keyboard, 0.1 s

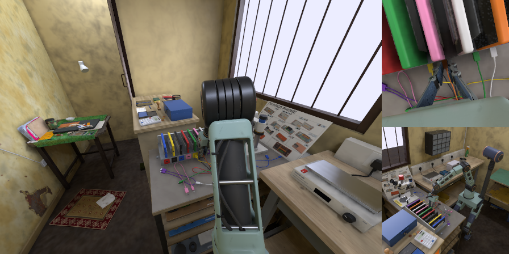R 77 522 619, -10 95 29, 95 0 32, 15. Base. Camera 1391, 0 48 88, 100 0 0

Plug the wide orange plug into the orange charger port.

> x15
